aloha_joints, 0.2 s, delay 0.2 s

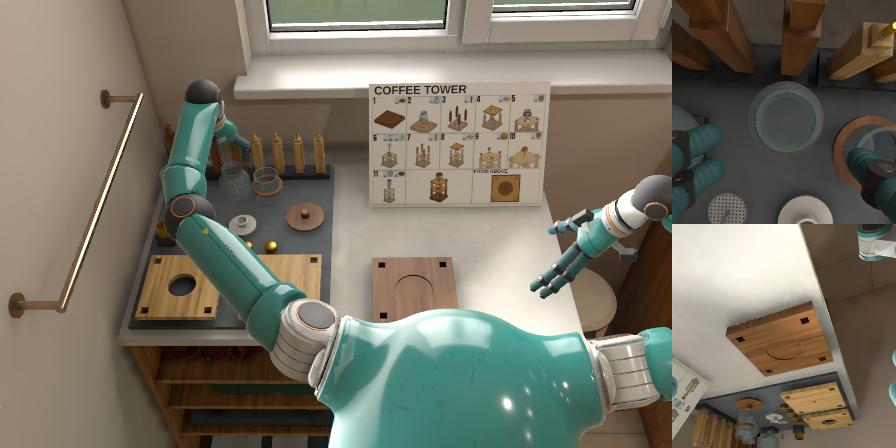R joints 58 95 7 139 -55 77 84, 328 -171 1037, 14 53 -84, -97 24 -1, 126, tips 0 -75 146, 12 74 147, -12 74 147. L joints 98 77 -57 52 -93 84 -86, 654 522 945, 28 2 -96, 10 -100 1, 75, tips 0 47 146, 12 -46 147, -12 -45 147. Torso joints 388. Base. Camera -471 95 1971, 67 10 -74, 11 -99 -4
[1.718, 1.349, -0.987, 0.907, -1.626, 1.471, -1.504, 0.60, 0.000, 0.047, 0.146, 0.012, -0.046, 0.147, -0.012, -0.045, 0.147, 1.008, 1.653, 0.126, 2.419, -0.956, 1.337, 1.469, 1.00, 0.000, -0.075, 0.146, 0.012, 0.074, 0.147, -0.012, 0.074, 0.147, 0.388, 0.000, 0.000, 0.000]

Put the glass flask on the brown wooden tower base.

[1.755, 1.306, -0.995, 0.838, -1.648, 1.482, -1.528, 0.60, 0.000, 0.047, 0.146, 0.012, -0.046, 0.147, -0.012, -0.045, 0.147, 1.006, 1.653, 0.128, 2.419, -0.956, 1.338, 1.468, 1.00, 0.000, -0.075, 0.146, 0.012, 0.074, 0.147, -0.012, 0.074, 0.147, 0.388, 0.000, 0.000, 0.000]
